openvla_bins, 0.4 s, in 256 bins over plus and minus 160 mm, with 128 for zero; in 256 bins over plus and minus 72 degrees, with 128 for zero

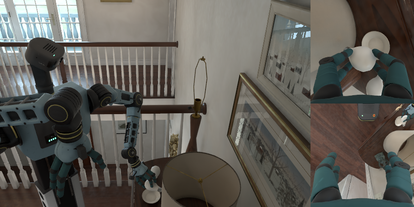R -209 194 646, -1 86 51, 68 -37 64, 112, tips 19 -66 131, 19 66 131, -19 66 131, -19 -66 131. L -34 461 1357, 51 84 18, -72 31 62, 40, tips 19 28 130, 19 -28 131, -19 -31 131, -19 31 131. Camera 1973, 1 -86 -51

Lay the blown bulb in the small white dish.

128 128 128 128 128 128 255 128 128 128 128 128 128 128 128 128 128 128 128 133 156 140 127 128 128 58 128 128 128 128 128 128 128 128 128 128 128 128
